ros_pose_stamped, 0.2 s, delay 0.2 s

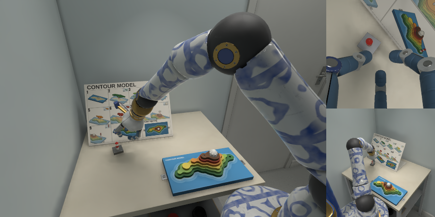R 553 398 106, 44 34 -83, 40 -90 -16, 30, tips 0 -23 146, 20 11 147, -20 11 147. Base. Camera -49 376 529, 86 -21 -46, -23 -97 1
pose: {position: {x: 0.5526, y: 0.3983, z: 0.1057}, orientation: {x: -0.941, y: -0.175, z: -0.256, w: 0.134}}
gripper: {position: 0.0298}
thumb: {thumb_x: 0.0000, thumb_y: -0.0228, thumb_z: 0.1464}
index: {index_x: 0.0199, index_y: 0.0114, index_z: 0.1467}
middle: {middle_x: -0.0199, middle_y: 0.0115, middle_z: 0.1468}
base: {forward: 0.0000, left: 0.0000, turn_left: 0.000}

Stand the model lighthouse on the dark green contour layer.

pose: {position: {x: 0.5831, y: 0.4539, z: 0.0948}, orientation: {x: -0.897, y: -0.325, z: -0.278, w: 0.108}}
gripper: {position: 0.0297}
thumb: {thumb_x: 0.0000, thumb_y: -0.0232, thumb_z: 0.1466}
index: {index_x: 0.0195, index_y: 0.0114, index_z: 0.1472}
middle: {middle_x: -0.0199, middle_y: 0.0117, middle_z: 0.1470}
